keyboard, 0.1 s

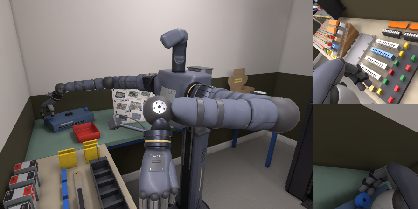R -729 464 1135, 1 100 -7, -100 2 4, 26, tips 14 25 124, 24 67 125, 6 66 125, -10 43 56, -22 42 51. L -13 344 306, -1 100 5, 0 -5 100, 30, tips 15 -24 124, 24 -70 125, 6 -70 125, -10 -40 66, -21 -39 59. Base. Camera 547, 0 31 95, 100 -1 0

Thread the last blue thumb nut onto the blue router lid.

R> z3 ring 0 0 2 little 0 -1 1
